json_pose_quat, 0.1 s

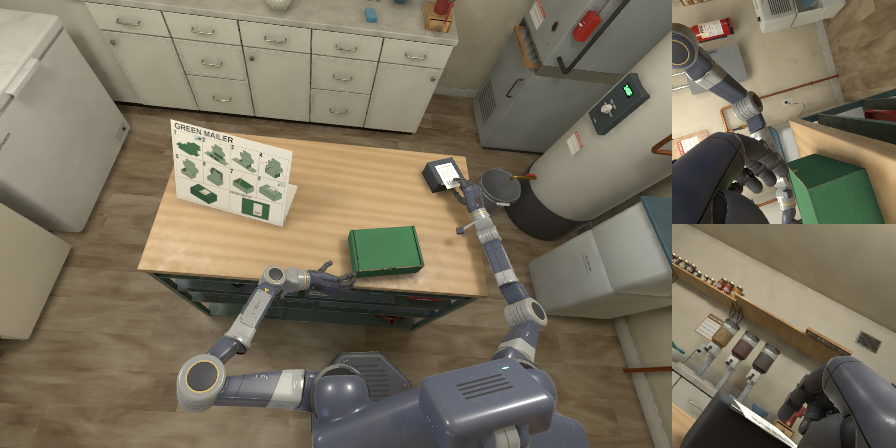R 796 -301 958, 83 25 -50, 48 14 87, 19, tips 15 23 125, 15 70 125, 6 44 74, -10 40 66, -21 39 59. L 428 177 992, 67 -58 -47, 65 76 0, 70, tips 15 -4 125, 21 -89 125, 4 -89 125, -12 -89 122, -27 -92 108. Base. Camera 108 287 1972, 45 -9 -89, -3 -100 9
{"right": {"position": [0.796, -0.301, 0.958], "rotation": [0.299, 0.518, 0.693, 0.403], "gripper": 0.019, "thumb": [0.015, 0.023, 0.125], "index": [0.015, 0.070, 0.125], "middle": [0.006, 0.044, 0.074], "ring": [-0.010, 0.040, 0.066], "little": [-0.021, 0.039, 0.059]}, "left": {"position": [0.428, 0.177, 0.992], "rotation": [0.484, 0.299, 0.802, -0.180], "gripper": 0.070, "thumb": [0.015, -0.004, 0.125], "index": [0.021, -0.089, 0.125], "middle": [0.004, -0.089, 0.125], "ring": [-0.012, -0.089, 0.122], "little": [-0.027, -0.092, 0.108]}, "base": [0.000, 0.000, 0.000]}

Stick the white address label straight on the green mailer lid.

{"right": {"position": [0.796, -0.302, 0.958], "gripper": 0.017, "thumb": [0.015, 0.026, 0.125], "index": [0.015, 0.068, 0.125], "middle": [0.006, 0.043, 0.075]}, "left": {"thumb": [0.016, -0.004, 0.125], "index": [0.021, -0.089, 0.126], "little": [-0.027, -0.091, 0.108]}}
